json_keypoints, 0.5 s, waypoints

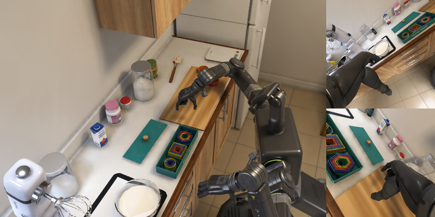R 450 -263 107, 0 0 -100, 99 12 0, 55, tips 15 -1 124, 15 94 125, 7 44 74, -10 40 66, -22 39 59. L 302 373 284, 0 0 -100, -94 34 0, 96, tips 15 12 123, 21 -106 124, 4 -106 125, -13 -107 122, -28 -104 102. Base. Camera 372 1023 1331, 11 -72 -69, -99 -10 -6
{"right": {"points": [450.1, -262.9, 227.2, 413.2, -267.4, 107.2, 487.3, -258.2, 107.3], "thumb": [15.4, -0.6, 124.4], "index": [14.9, 94.3, 125.3], "middle": [6.6, 44.0, 73.8], "ring": [-9.8, 40.3, 66.0], "little": [-21.5, 39.5, 59.0]}, "left": {"points": [302.0, 373.2, 403.8, 247.5, 393.0, 283.8, 356.6, 353.4, 283.8], "thumb": [15.1, 12.0, 123.1], "index": [21.1, -105.7, 124.2], "middle": [4.0, -106.2, 125.3], "ring": [-12.5, -106.9, 121.5], "little": [-28.1, -104.4, 102.2]}, "base": [0.0, 0.0, 0.000]}

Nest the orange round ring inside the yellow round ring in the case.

{"right": {"points": [409.5, -461.2, 226.9, 372.4, -458.0, 106.9, 446.5, -463.8, 106.8], "index": [15.0, 94.1, 125.3], "middle": [6.6, 43.9, 73.1], "ring": [-9.8, 40.4, 65.8], "little": [-21.1, 39.5, 59.1]}, "left": {"points": [301.2, 372.4, 404.2, 246.8, 392.4, 284.1, 355.9, 352.9, 284.2]}, "base": [0.1, 0.0, 0.000]}
